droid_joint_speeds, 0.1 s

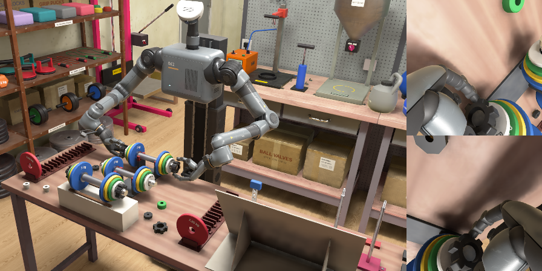R joints 2 42 -14 109 96 -86 123, 431 -131 84, -2 100 0, -30 -1 -95, 35, tips 16 11 123, 26 79 125, 6 44 66, -13 41 59. L joints -15 43 -5 119 89 -66 93, 423 172 82, 5 -100 1, -28 0 96, 35, tips 16 -10 124, 26 -79 125, 6 -44 65, -13 -42 58. Torso joints 675. Base. Camera 1702 997 972, -79 -44 -43, -50 86 5

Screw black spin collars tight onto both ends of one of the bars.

[-0.33, 0.05, 0.14, 0.41, -0.20, 0.28, -0.30, 0.57, 0.000, 0.000, 0.000, 0.000, 0.000, 0.000, 0.000, 0.005, 0.020, 0.001, 0.003, 0.018, 0.28, 0.14, -0.04, -0.07, 0.14, -0.31, 0.59, 0.56, 0.005, -0.010, 0.001, -0.005, 0.040, 0.011, 0.000, -0.008, 0.020, 0.001, 0.009, 0.022, 0.000, 0.000, 0.000, 0.00]
